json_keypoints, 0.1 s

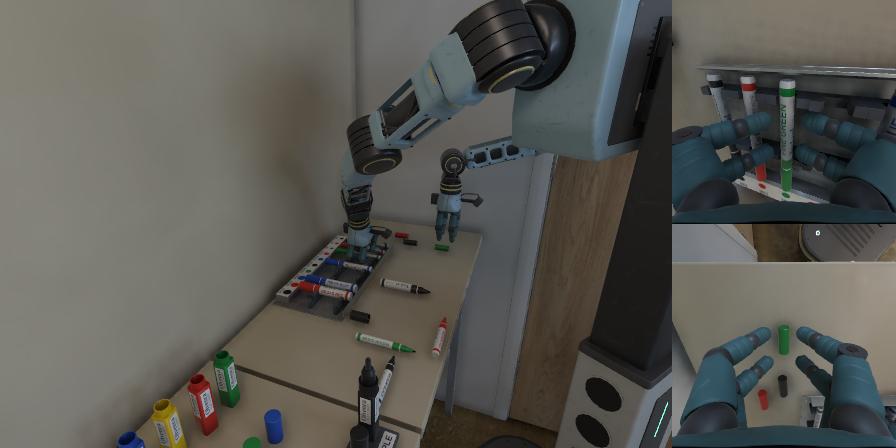R 460 -106 57, 0 0 -100, -57 82 1, 25, tips 18 -21 131, 19 21 131, -19 21 131, -19 -20 131. L 555 130 10, 20 -26 -94, -52 79 -33, 25, tips 19 23 109, 19 -19 108, -19 -18 109, -19 19 109. Base. Camera -323 719 576, 80 -45 -40, -51 -86 -4
{"right": {"points": [460.6, -106.0, 177.3, 473.1, -124.2, 57.2, 447.3, -86.9, 57.4], "thumb": [18.4, -20.9, 131.3], "index": [18.6, 20.7, 131.1], "middle": [-18.6, 21.2, 131.4], "ring": [-18.6, -20.3, 130.9]}, "left": {"points": [530.2, 160.9, 123.0, 543.0, 147.6, 2.3, 566.5, 112.4, 17.1], "thumb": [18.5, 22.6, 109.5], "index": [18.6, -18.5, 108.5], "middle": [-18.6, -18.0, 108.8], "ring": [-18.6, 19.1, 108.9]}, "base": [0.0, 0.0, 0.000]}

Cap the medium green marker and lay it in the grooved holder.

{"right": {"points": [460.9, -105.6, 177.2, 473.4, -123.9, 57.1, 447.5, -86.6, 57.4], "index": [18.6, 19.9, 131.0], "middle": [-18.6, 21.3, 131.3], "ring": [-18.6, -20.1, 131.4]}, "left": {"points": [529.2, 162.5, 121.5, 546.3, 143.0, 3.3, 562.1, 119.2, 13.4], "thumb": [18.5, 13.6, 104.5], "index": [18.6, -8.5, 102.5], "middle": [-18.6, -8.0, 102.8], "ring": [-18.6, 8.1, 102.9]}, "base": [-0.1, 0.1, 0.000]}
